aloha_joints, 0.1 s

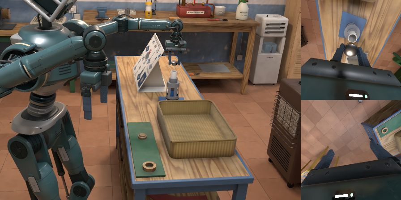R joints 124 69 -97 94 -76 114 -153, 411 -405 417, 0 0 -100, 0 100 0, 110. L joints 100 73 -99 63 -88 92 -83, 447 596 245, -1 0 -100, -95 -31 1, 40. Torso joints 475. Base. Camera 814 -1334 899, -23 88 -41, 96 26 4
[1.739, 1.276, -1.731, 1.092, -1.534, 1.603, -1.448, 0.36, 2.158, 1.205, -1.688, 1.634, -1.323, 1.985, -2.672, 1.00, 0.475, 0.000, 0.000, 0.000]

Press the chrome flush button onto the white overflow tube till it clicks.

[1.720, 1.277, -1.727, 1.141, -1.526, 1.581, -1.399, 0.01, 2.158, 1.204, -1.688, 1.635, -1.323, 1.985, -2.672, 1.00, 0.475, 0.000, 0.000, 0.000]
